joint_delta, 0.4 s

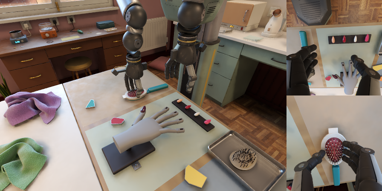R joints 96 -14 -118 74 -65 14 -80, 486 114 833, 0 -4 -100, -19 -98 4, 46, tips 0 -33 145, 23 30 146, 0 30 146, -23 28 146. L joints 117 62 -122 134 -75 4 57, 386 288 931, 1 -2 -100, 19 98 -2, 92, tips 0 55 145, 23 -54 146, 0 -55 147, -23 -54 147. Torso joints 723. Base. Camera 792 620 1252, -45 -65 -61, -81 59 -3

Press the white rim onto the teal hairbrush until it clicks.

R547519530547478519520502t500499500i500502500m500502500r500503500 L500501500504500498502501t500500500i500500500m500500500r500500500 T501 B500500500
